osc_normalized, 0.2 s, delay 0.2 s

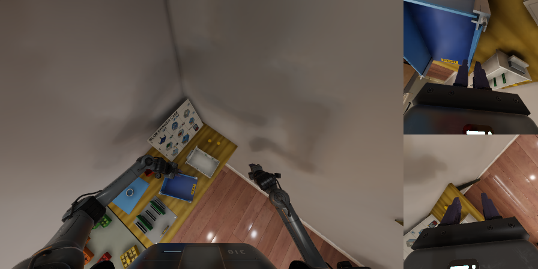R 316 -311 999, 36 -9 -93, -91 -26 -33, 48. L 305 150 900, -10 -41 -91, 97 -24 -1, 16. Base. Head 0 69. Camera 216 0 1846, 36 0 -93, 0 -100 0

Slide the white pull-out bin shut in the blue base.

[0.000, 0.000, 0.000, 0.000, 0.000, 0.000, -0.02, 0.267, -0.140, 0.070, 0.191, -0.008, 0.550, 0.29, 0.000, 0.000, 0.000, 0.000, 0.000]
